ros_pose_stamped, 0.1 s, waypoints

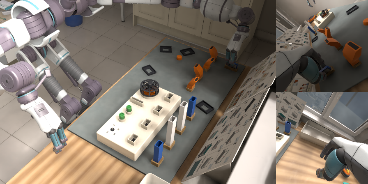R 641 -623 235, 0 0 -100, 97 -26 0, 45, tips 22 26 153, 30 90 155, 6 91 155. L 942 396 60, 18 -1 -98, 0 100 -1, 13, tips 22 -41 153, 33 -75 154, 9 -74 155. Base. Camera 1240 -1025 1077, -40 62 -68, 83 55 1
right_pose: {position: {x: 0.6413, y: -0.6233, z: 0.2354}, orientation: {x: -0.792, y: -0.610, z: 0.003, w: 0.000}}
right_gripper: {position: 0.0445}
right_thumb: {thumb_x: 0.0216, thumb_y: 0.0255, thumb_z: 0.1528}
right_index: {index_x: 0.0296, index_y: 0.0904, index_z: 0.1545}
right_middle: {middle_x: 0.0061, middle_y: 0.0905, middle_z: 0.1548}
left_pose: {position: {x: 0.9416, y: 0.3965, z: 0.0596}, orientation: {x: 0.000, y: 0.996, z: -0.003, w: 0.089}}
left_gripper: {position: 0.0131}
left_thumb: {thumb_x: 0.0216, thumb_y: -0.0411, thumb_z: 0.1531}
left_index: {index_x: 0.0334, index_y: -0.0752, index_z: 0.1545}
left_middle: {middle_x: 0.0090, middle_y: -0.0739, middle_z: 0.1546}
base: {forward: 0.0000, left: 0.0000, turn_left: 0.000}

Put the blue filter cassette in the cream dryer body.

right_pose: {position: {x: 0.6416, y: -0.6236, z: 0.2361}, orientation: {x: -0.792, y: -0.610, z: 0.003, w: 0.000}}
right_gripper: {position: 0.0446}
right_thumb: {thumb_x: 0.0214, thumb_y: 0.0257, thumb_z: 0.1529}
right_index: {index_x: 0.0297, index_y: 0.0902, index_z: 0.1545}
right_middle: {middle_x: 0.0052, middle_y: 0.0914, middle_z: 0.1548}
left_pose: {position: {x: 0.9416, y: 0.3965, z: 0.0597}, orientation: {x: -0.006, y: 0.996, z: 0.002, w: 0.089}}
left_gripper: {position: 0.0000}
left_thumb: {thumb_x: 0.0216, thumb_y: -0.0471, thumb_z: 0.1533}
left_index: {index_x: 0.0334, index_y: -0.0678, index_z: 0.1546}
left_middle: {middle_x: 0.0090, middle_y: -0.0678, middle_z: 0.1547}
base: {forward: 0.0001, left: -0.0002, turn_left: 0.000}
